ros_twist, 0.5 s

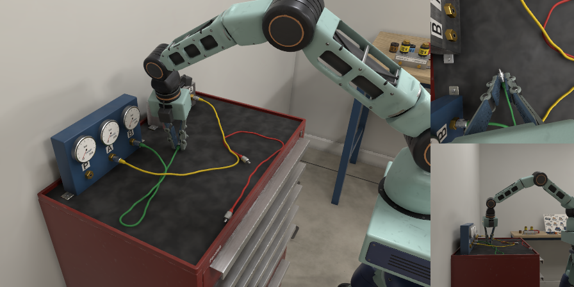R 644 -16 23, 6 -25 -97, -97 -24 1, 13. Base. Camera 100 759 646, 40 -73 -55, -88 -48 0

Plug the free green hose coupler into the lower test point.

twist: {linear: {x: 0.004, y: -0.012, z: 0.074}, angular: {x: 0.01, y: -0.01, z: 0.59}}
gripper: {position: 0.000}
cmd_vel: {linear: {x: 0.000, y: 0.000}, angular: {z: 0.000}}
